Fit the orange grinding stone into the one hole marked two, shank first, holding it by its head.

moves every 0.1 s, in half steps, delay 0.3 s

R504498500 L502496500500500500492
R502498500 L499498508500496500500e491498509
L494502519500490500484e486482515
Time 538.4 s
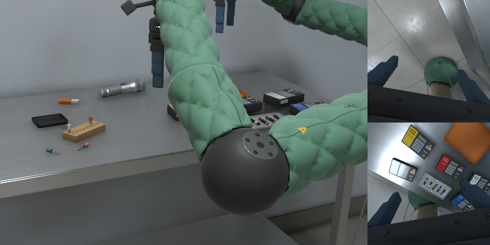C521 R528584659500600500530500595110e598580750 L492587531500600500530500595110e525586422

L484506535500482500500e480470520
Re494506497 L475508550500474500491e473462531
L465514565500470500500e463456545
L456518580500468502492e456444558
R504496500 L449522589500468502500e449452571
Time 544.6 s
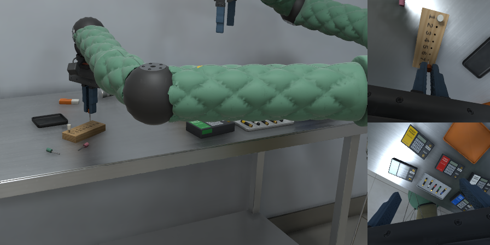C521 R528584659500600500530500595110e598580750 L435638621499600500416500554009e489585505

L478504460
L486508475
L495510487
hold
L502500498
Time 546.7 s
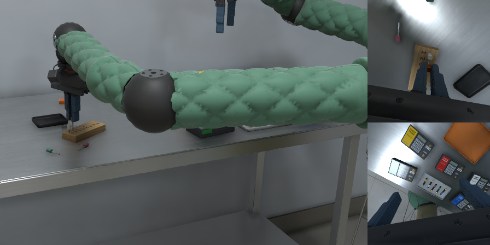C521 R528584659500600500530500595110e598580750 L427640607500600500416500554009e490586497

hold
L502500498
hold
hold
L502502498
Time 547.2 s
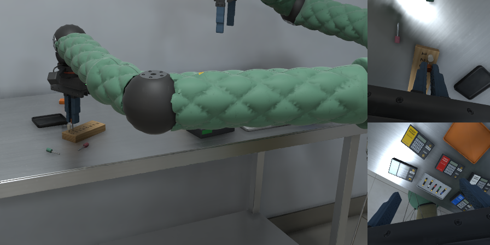C521 R528584659500600500530500595110e598580750 L426641607500600500416500554009e490587497

L502508498
L500510498
L500510498
L502506498
L502504496
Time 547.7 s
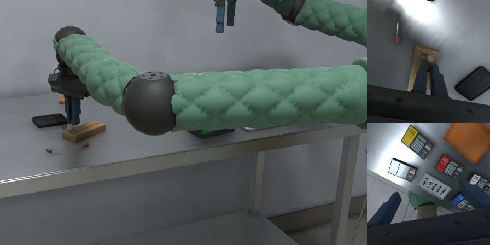C521 R528584659500600500530500595110e598580750 L427643607500600500416500554009e490588497

hold
hold
hold
hold
L500498498500500500525
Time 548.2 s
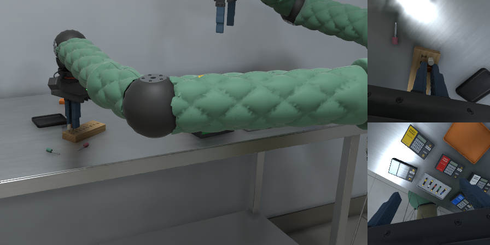C521 R528584659500600500530500595110e598580750 L427645607500600500416500554009e490589497

hold
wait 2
L502494498
L502488498
L502480498
L502470498
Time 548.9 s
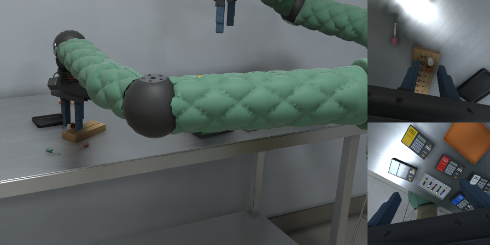C521 R528585659500600500530500595110e598580750 L426645607500600500416500554034e490589497

L502462498
L502446498
L502432498
L502430498
L502436498
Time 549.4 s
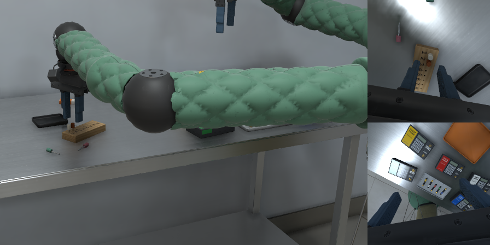C521 R528584659500600500530500595110e598580750 L427638607500600500416500554034e490586497

L500454496
L500470496
L502484496
L502492498
hold
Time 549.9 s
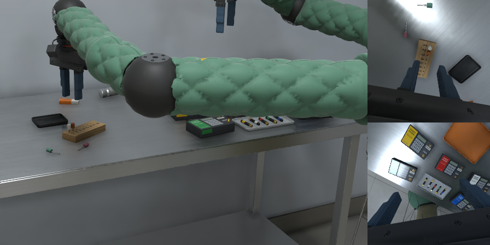C521 R528584659500600500530500595110e598580750 L427623607500600500416500554034e490579497

hold
hold
hold
hold
hold
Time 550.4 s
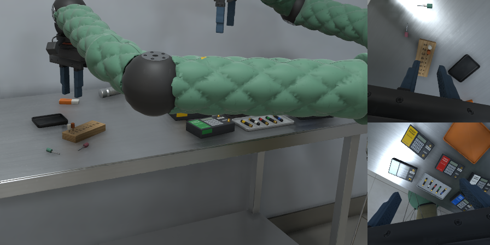C521 R528585659500600500530500595110e598580750 L427622607500600500416500554034e490578497

hold
hold
hold
hold
hold
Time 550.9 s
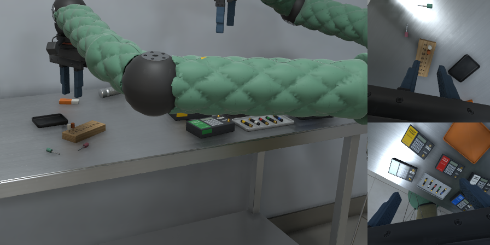C521 R528584659500600500530500595110e598580750 L427622607500600500416500554034e490578497

done
